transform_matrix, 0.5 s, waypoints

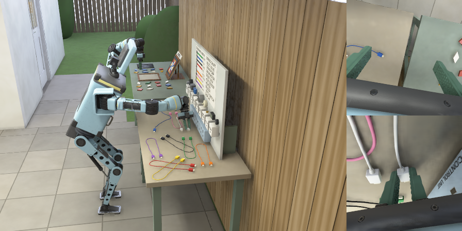R 662 -283 18, 12 -48 -87, 97 23 0, 19. L 336 328 338, 0 0 -100, 0 100 0, 110. Base. Camera 254 -2586 1160, 12 91 -41, 99 -13 0
right matrix: -0.199 0.973 0.116 0.662 0.844 0.231 -0.484 -0.283 -0.498 0.002 -0.867 0.018; gripper: 0.019
left matrix: -1.000 0.000 0.004 0.336 0.000 1.000 -0.001 0.328 -0.004 -0.001 -1.000 0.338; gripper: 0.110
base: 0.000 0.000 0.000

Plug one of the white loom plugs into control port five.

right matrix: -0.371 0.903 0.215 0.661 0.783 0.429 -0.450 -0.283 -0.499 0.001 -0.867 0.044; gripper: 0.000
left matrix: -1.000 0.000 0.004 0.336 0.000 1.000 0.000 0.328 -0.004 0.000 -1.000 0.338
